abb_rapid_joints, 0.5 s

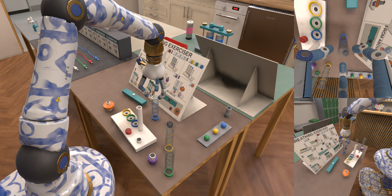R joints -21 30 -26 95 15 59 32, 542 23 148, 0 0 -100, 76 -65 0, 47, tips 0 -32 147, 27 16 147, -27 15 147. Torso joints 502. Base. Camera -23 -377 658, 62 49 -61, 59 -80 -3
MoveAbsJ [-21.4,30.2,-25.5,94.5,14.8,58.7,32.0], vmax, fine, tool0;
g_MoveTo 47.4;
Set_thumb [0.0,-32.1,146.8];
Set_index [27.4,15.8,147.2];
Set_middle [-27.4,15.5,147.0];
Set_torso [502.4];
Set_base [0.0,0.0,0.0];

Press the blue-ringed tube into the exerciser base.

MoveAbsJ [-21.8,32.9,-26.5,96.2,17.3,55.1,29.8], vmax, fine, tool0;
g_MoveTo 35.3;
Set_thumb [0.0,-28.6,146.3];
Set_index [22.9,13.7,146.5];
Set_middle [-23.1,14.0,146.3];
